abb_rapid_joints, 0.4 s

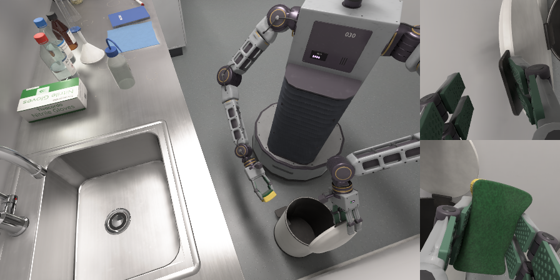R joints 30 34 -65 76 -14 14 -116, 632 -32 495, 58 77 -26, 77 -63 -15, 47. L joints 89 38 -113 93 -131 80 26, 667 275 629, 42 48 -77, -52 -57 -64, 55. Torso joints 117. Camera 1086 -17 1529, -48 -32 -82, -47 88 -6
T_ROB_R: MoveAbsJ [30.4,33.7,-65.1,76.5,-13.6,13.7,-116.2], vmax, fine, tool0;
T_ROB_R: g_MoveTo 47.4;
T_ROB_L: MoveAbsJ [89.0,37.9,-113.4,93.2,-131.3,80.4,25.9], vmax, fine, tool0;
T_ROB_L: g_MoveTo 54.7;
Set_torso [117.4];

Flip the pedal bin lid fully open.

T_ROB_R: MoveAbsJ [33.1,24.7,-72.0,72.1,-16.1,1.4,-114.4], vmax, fine, tool0;
T_ROB_R: g_MoveTo 44.6;
T_ROB_L: MoveAbsJ [89.0,39.3,-112.8,86.1,-130.6,75.1,19.4], vmax, fine, tool0;
